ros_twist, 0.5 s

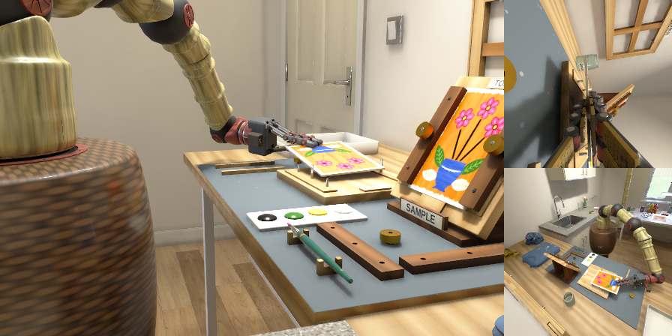R 717 226 75, 35 -93 -9, -7 -12 99, 3. Base. Camera -35 -666 270, 53 82 -21, 84 -54 -1

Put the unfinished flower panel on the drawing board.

twist: {linear: {x: -0.012, y: 0.004, z: -0.016}, angular: {x: 0.00, y: 0.00, z: 0.00}}
gripper: {position: 0.000}
cmd_vel: {linear: {x: 0.000, y: 0.000}, angular: {z: 0.000}}
